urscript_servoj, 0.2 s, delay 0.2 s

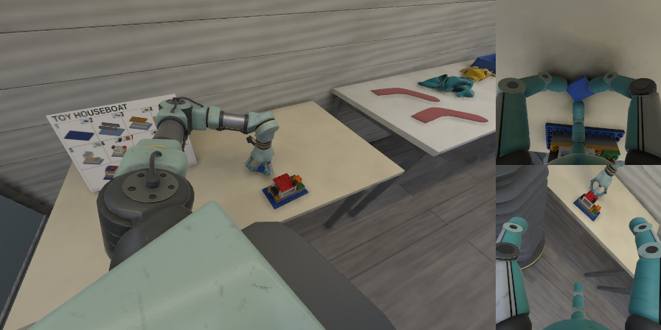R joints 48 58 -22 118 -89 100 -156, 385 -188 275, -4 82 -56, 100 3 -2, 142, tips 0 -82 147, 71 41 147, -71 41 147. L joints 64 65 -79 108 -134 98 37, 431 370 4, 0 0 -100, 91 41 0, 33, tips 0 24 132, 22 -12 132, -21 -12 133. Torso joints 279. Base. Camera 77 59 571, 44 49 -75, 75 -67 0
servoj([0.8360, 1.0164, -0.3796, 2.0587, -1.5564, 1.7470, -2.7296]) # right
rq_move(0) # right
set_thumb([0.000, -0.082, 0.147]) # right
set_index([0.071, 0.041, 0.147]) # right
set_middle([-0.071, 0.041, 0.147]) # right
servoj([1.1253, 1.1290, -1.3814, 1.8771, -2.3385, 1.7076, 0.6497]) # left
rq_move(196) # left
set_thumb([0.000, 0.024, 0.132]) # left
set_index([0.022, -0.012, 0.132]) # left
set_middle([-0.021, -0.012, 0.133]) # left
set_torso([0.279])
set_base([0.000, 0.000, 0.0000])

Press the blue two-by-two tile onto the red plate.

servoj([1.1575, 1.1365, -1.3767, 1.8922, -2.3315, 1.7457, 0.6363]) # left
rq_move(222) # left
set_thumb([0.000, 0.022, 0.131]) # left
set_index([0.017, -0.010, 0.130]) # left
set_middle([-0.016, -0.010, 0.130]) # left
